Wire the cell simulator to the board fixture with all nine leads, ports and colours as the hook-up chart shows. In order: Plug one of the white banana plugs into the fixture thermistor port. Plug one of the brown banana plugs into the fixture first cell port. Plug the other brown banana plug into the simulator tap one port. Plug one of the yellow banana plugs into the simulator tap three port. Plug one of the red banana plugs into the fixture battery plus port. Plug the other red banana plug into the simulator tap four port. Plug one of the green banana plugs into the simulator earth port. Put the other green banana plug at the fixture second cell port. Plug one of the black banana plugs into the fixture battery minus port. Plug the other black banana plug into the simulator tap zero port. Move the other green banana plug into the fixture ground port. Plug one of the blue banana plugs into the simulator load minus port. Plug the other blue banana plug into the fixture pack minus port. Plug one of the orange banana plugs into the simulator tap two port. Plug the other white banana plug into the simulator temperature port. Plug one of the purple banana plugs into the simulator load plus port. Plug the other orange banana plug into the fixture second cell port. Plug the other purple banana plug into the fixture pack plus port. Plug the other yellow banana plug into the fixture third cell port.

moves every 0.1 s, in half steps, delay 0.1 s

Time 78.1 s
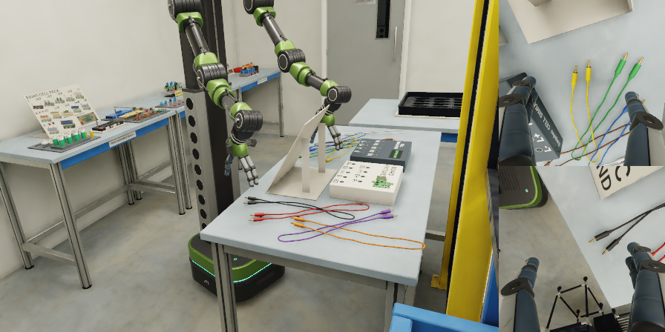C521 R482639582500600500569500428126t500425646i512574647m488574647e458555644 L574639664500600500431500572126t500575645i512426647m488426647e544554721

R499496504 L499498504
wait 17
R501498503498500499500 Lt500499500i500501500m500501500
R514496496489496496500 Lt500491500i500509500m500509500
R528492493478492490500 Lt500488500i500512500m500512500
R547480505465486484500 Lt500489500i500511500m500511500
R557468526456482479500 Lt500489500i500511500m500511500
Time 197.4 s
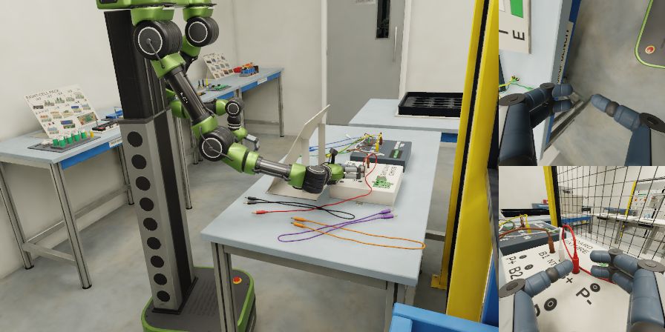C521 R589635577593509534535486408021t500480630i512519631m488518630e465600563 L492651673553584489418554516024t500521630i512480631m488480631e393589693

R456430367458494492500
R446444368454496497500
R430464375452496505500
R414482386450498510500
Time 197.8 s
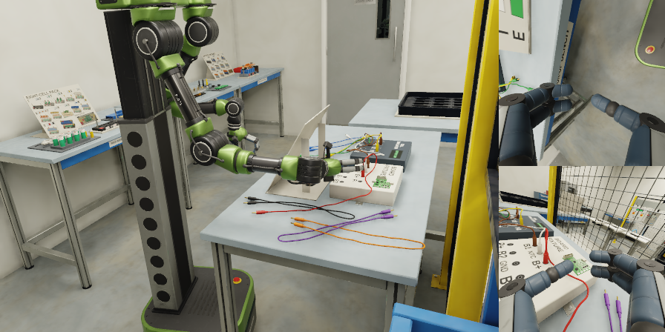C521 R582623555593512536538463415021t500480630i512518631m488518630e460601558 L492651673553584489418554516024t500521630i512480631m488480631e393589693

R399510411449500519500
R388534439451502526500 L499498497
R382556475456504531500 L499490483
R378570505459504535500 L501482465499496502500
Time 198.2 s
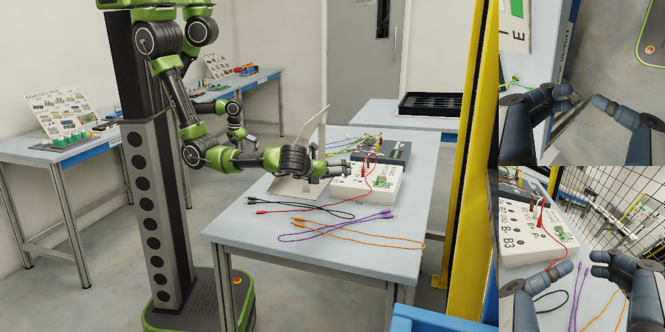C521 R566624538590530530543444429021t500480630i512518631m488518630e452603557 L492651673553584490418554516024t500521630i512480631m488480631e393589693

R376578534463502534500 L504476438499490504500
R376580553468500533500 L507478416496482505500
R376576566470500532500 L509478393495474509500
R375570570473500531500 L508480378494468513500
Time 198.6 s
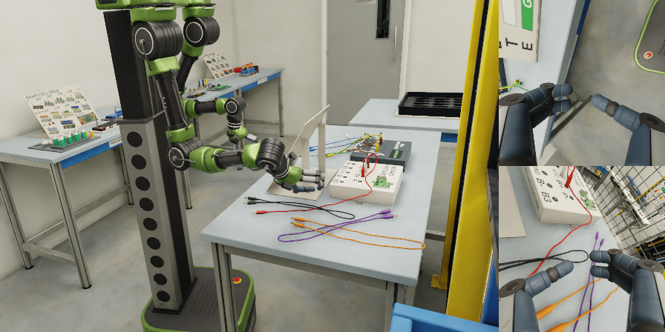C521 R545637541582553519553438442021t500480630i512518631m488518630e437607567 L493647664552585492416553512024t500521630i512480631m488480631e402592706

R371562570474498527500 L508482365492460516500
R367554569475496525500 L508484357490454518500
R360544564473494525500 L508484353489448520500
R357534561473492525500 L509484355488446521500
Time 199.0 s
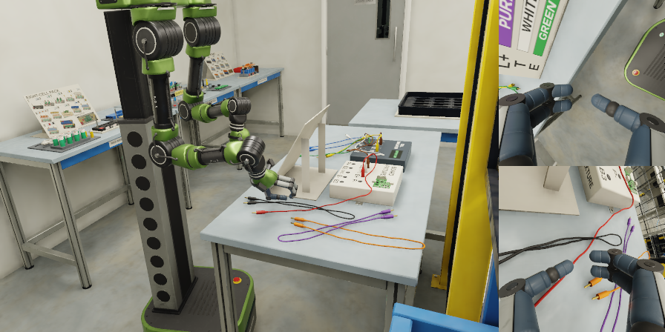C521 R522649552572569509564440452021t500480630i512518631m488518630e417607579 L495645642547589500412546490024t500521630i512480631m488480631e426602706

R351524553471490522500 L510486358488444523500
R349514546472490520500 L512488360488442523500
R350502538470488519500 L513490363488442521500
R358492528471488518500 L513492363488442521500
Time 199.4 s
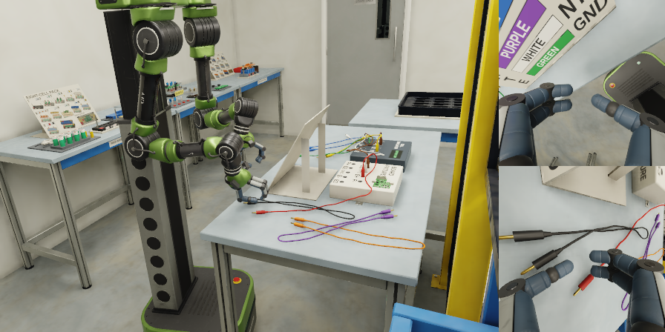C521 R497654562562579500574442466021t500480630i512518631m488518630e394601585 L496642617534594508415534459024t500521630i512480631m488480631e444608688

R376484517474488514500 L513494363487442521500
R403482507479490512500 L513496361487442521500
R440486503 L513498361487442521500
L516500360488444521500
